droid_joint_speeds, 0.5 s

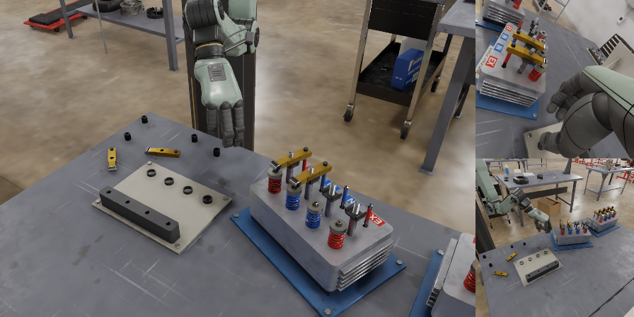R joints 45 12 113 17 -88 -23, 515 -320 172, 5 -2 -100, 96 -29 5, 32, tips 20 30 149, 31 82 150, 8 81 150, -13 49 79. Torso joints 758. Base. Camera 1205 -687 703, -69 39 -61, 50 87 -1

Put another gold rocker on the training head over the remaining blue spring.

[0.41, -0.32, 0.07, 0.06, 0.20, -0.14, 0.72, 0.000, 0.000, 0.000, 0.000, 0.000, 0.000, 0.000, 0.000, 0.000, 0.000, 0.000, 0.000, 0.000, 0.000, 0.000, 0.000]
